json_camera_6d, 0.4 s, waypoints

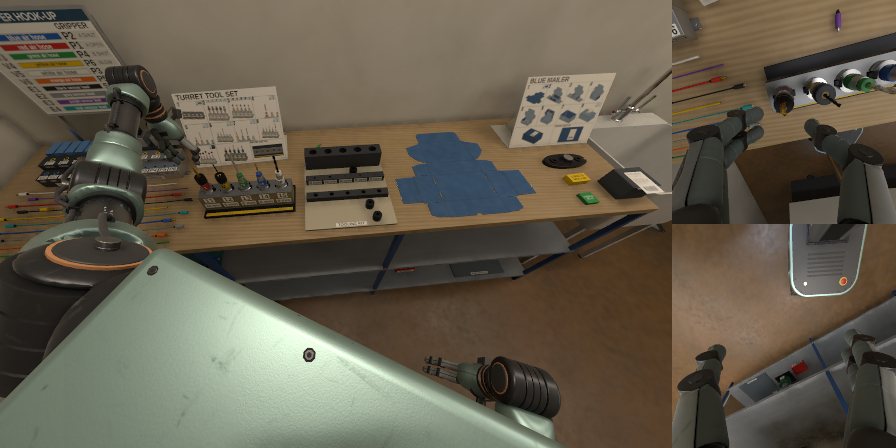R 308 394 567, 0 54 84, -91 -35 23, 126, tips 0 -75 146, 12 74 147, -12 74 147. L -486 -210 732, 0 54 84, 98 16 -10, 45, tips 0 31 145, 12 -30 147, -12 -30 146. Base. Head 24 57. Camera 737, 0 -55 -84
{"right": {"position": [0.308, 0.394, 0.567], "rotation": [-0.417, 0.765, -0.491, -0.909, -0.349, 0.228], "gripper": 0.126, "thumb": [0.000, -0.075, 0.146], "index": [0.012, 0.074, 0.147], "middle": [-0.012, 0.074, 0.147]}, "left": {"position": [-0.486, -0.210, 0.732], "rotation": [0.186, -0.827, 0.531, 0.983, 0.157, -0.099], "gripper": 0.045, "thumb": [0.000, 0.031, 0.145], "index": [0.012, -0.030, 0.147], "middle": [-0.012, -0.030, 0.146]}, "base": [0.000, 0.000, 0.000], "head": [0.425, 0.989]}

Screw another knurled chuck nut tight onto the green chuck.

{"right": {"position": [0.308, 0.394, 0.568], "rotation": [-0.417, 0.765, -0.491, -0.909, -0.349, 0.228], "gripper": 0.126, "thumb": [0.000, -0.075, 0.146], "index": [0.012, 0.074, 0.147], "middle": [-0.012, 0.074, 0.147]}, "left": {"position": [-0.485, -0.214, 0.727], "rotation": [0.190, -0.826, 0.531, 0.982, 0.160, -0.102], "gripper": 0.045, "thumb": [0.000, 0.031, 0.145], "index": [0.012, -0.031, 0.147], "middle": [-0.012, -0.030, 0.146]}, "base": [0.000, 0.000, 0.000], "head": [0.423, 0.989]}
